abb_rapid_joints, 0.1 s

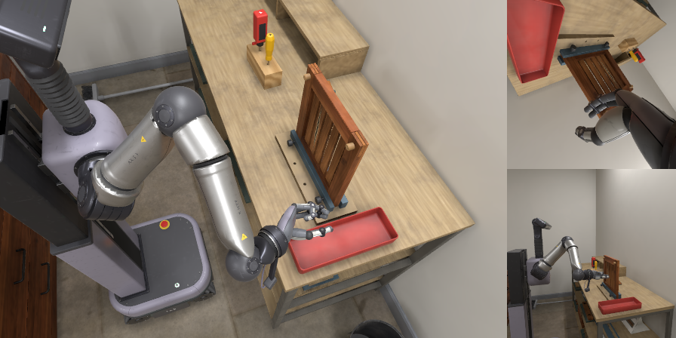R joints 139 -4 -58 120 -59 96 -53, 499 -359 237, 96 -27 -3, 25 93 -25, 26, tips 12 20 104, 20 59 106, 5 58 106, -8 34 56. Torso joints 700. Base. Camera 260 -578 877, 18 51 -84, 95 -32 1
MoveAbsJ [138.9,-3.8,-57.5,119.6,-59.0,95.5,-53.0], vmax, fine, tool0;
g_MoveTo 25.9;
Set_thumb [12.4,20.0,104.4];
Set_index [19.6,58.8,105.5];
Set_middle [5.1,58.3,105.5];
Set_ring [-8.5,33.8,55.8];
Set_torso [699.8];
Set_base [0.0,0.0,0.0];

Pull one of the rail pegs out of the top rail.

MoveAbsJ [141.3,-0.8,-47.5,120.6,-52.9,95.0,-42.4], vmax, fine, tool0;
Set_thumb [12.3,19.8,104.5];
Set_index [19.6,58.8,105.8];
Set_ring [-9.0,33.8,55.4];
Set_base [-0.2,0.1,0.0];
